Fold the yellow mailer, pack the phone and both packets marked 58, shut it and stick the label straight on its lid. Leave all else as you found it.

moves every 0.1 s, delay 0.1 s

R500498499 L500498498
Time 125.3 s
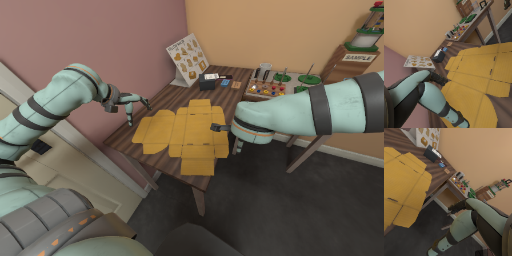C547 R535592315500600500549500587081t513490603i518589604m503590605e579513257 L444580339500600500450500413081t513510603i518411604m503411605e375560279 E530538

B500499501
R501499498 B502496505
R501499498 L501498499 B503492511
B505488517
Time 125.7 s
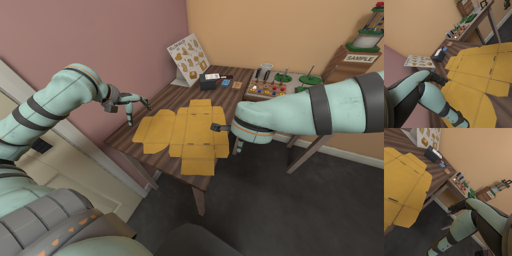C547 R535592315500600500549500587081t513490603i518589604m503590605e580513257 L444580339500600500450500413081t513510603i518411604m503411605e376560279 E530538

B507485522
B508481527
B510477533
B512474538
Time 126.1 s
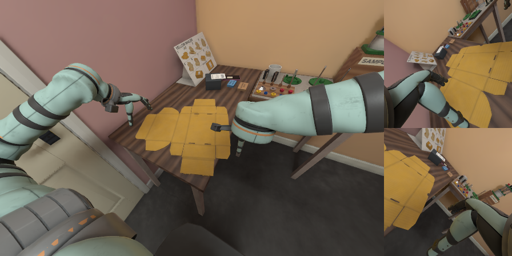C547 R535592315500600500549500587081t513490603i518589604m503590605e579513257 L444580339500600500450500413081t513510603i518411604m503411605e376560279 E530538

L501498498 B513471542
B514468547
B516464552
B518461556
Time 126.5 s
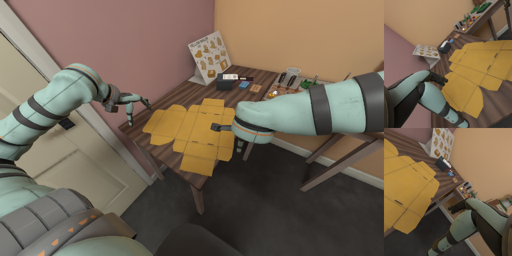C547 R535592315500600500549500587081t513490603i518589604m503590605e579513258 L444580339500600500450500413081t513510603i518411604m503411605e376560279 E530538

B519459559
B520457563
B522454567
B523452571
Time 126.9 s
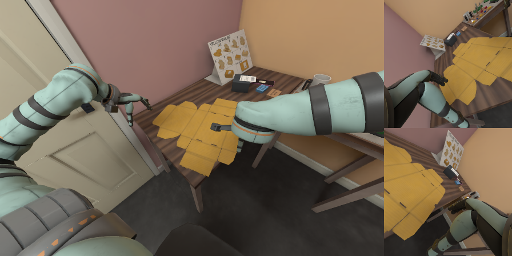C547 R535592315500600500549500587081t513490603i518589604m503590605e579513258 L444580340500600500450500413081t513510603i518411604m503411605e376560280 E530538

B524450573
B525448576
B526446578
B527445581
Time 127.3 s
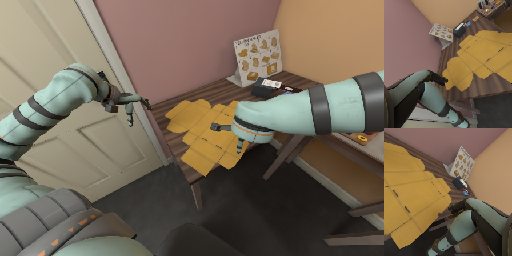C547 R535592315500600500549500587081t513490603i518589604m503590605e579513258 L444580340500600500450500413081t513510603i518411604m503411605e376560280 E530538

B528445582
B528443583
B528443583
B528443585
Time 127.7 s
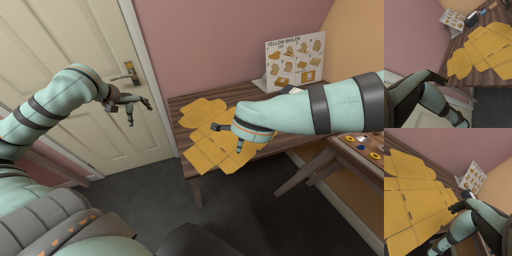C547 R535592315500600500549500587081t513490603i518589604m503590605e579513258 L444580340500600500450500413081t513510603i518411604m503411605e376560280 E530538

B529443585
B528442584
B528442584
B528443583
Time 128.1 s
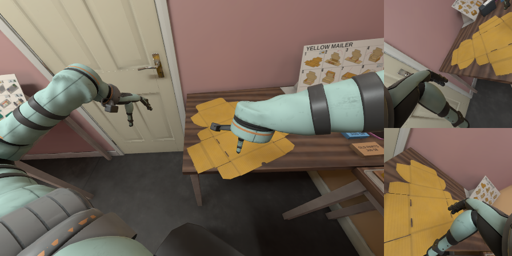C547 R535592315500600500549500587081t513490603i518589604m503590605e579513258 L444580340500600500450500413081t513510603i518411604m503411605e376560280 E530538

B528444582
B527446581
B526447579
B525448576
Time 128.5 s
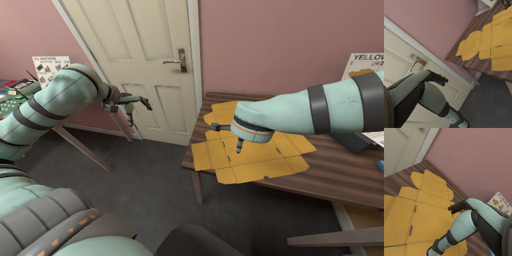C547 R535592315500600500549500587081t513490603i518589604m503590605e578513258 L444580340500600500450500413081t513510603i518411604m503411605e375560280 E530538

B524450573
B523452570
B522453568
B521456564
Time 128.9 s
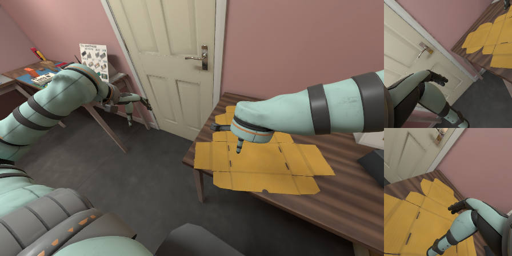C547 R535592315500600500549500587081t513490603i518589604m503590605e578513258 L444580340500600500450500413081t513510603i518411604m503411605e375560280 E530538

B520459560
B518462556
B516464552
B515467548
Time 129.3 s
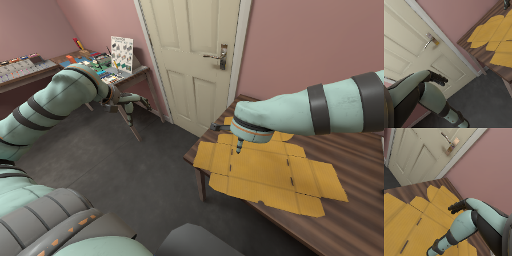C547 R534592315500600500549500587081t513490603i518589604m503590605e578513258 L444580340500600500450500413081t513510603i518411604m503411605e375560279 E530538

B513471543
B511474537
B510477532
B509481528
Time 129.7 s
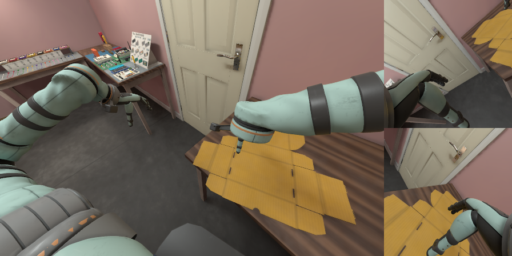C547 R534592315500600500549500587081t513490603i518589604m503590605e578513258 L444580340500600500450500413081t513510603i518411604m503411605e375560279 E530538

B507484523
B505488517
B503492511
B502496506
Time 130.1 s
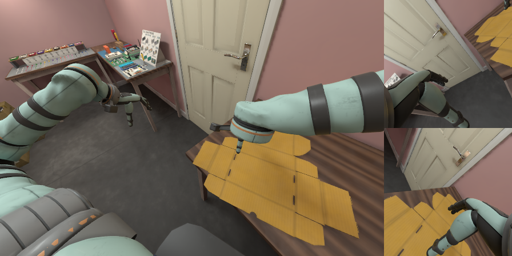C547 R534592315500600500549500587081t513490603i518589604m503590605e578513258 L444580339499600500450500413081t513510603i518411604m503411605e375560279 E530538

hold
hold
hold
hold
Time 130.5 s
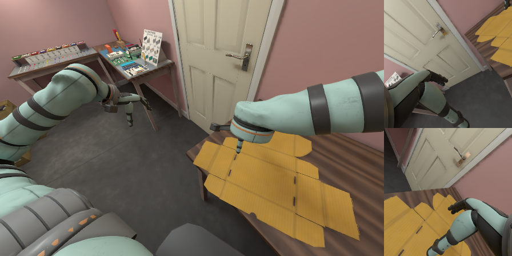C547 R535592315500600500549500587081t513490603i518589604m503590605e579513257 L444580339500600500450500413081t513510603i518411604m503411605e376560279 E530538

hold
R501496498 L501496498
R500490498e496491498 L500491498e499488498
R499483498e493482496 L499483498e497476496
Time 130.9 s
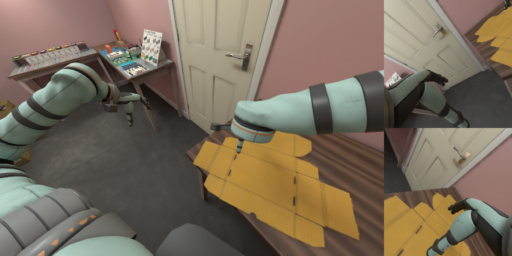C547 R535592315500600500549500587081t513490603i518589604m503590605e578513257 L444579340500600500450500413081t513510603i518411604m503411605e375559279 E530538

R499477498501500500500e492476494 L499477497501500500500e497468496
R500474497e493476493 L500473496e498467497
R501475498e494478494 L500474498e499470499
R501477500e494479495 L501476500e499472499
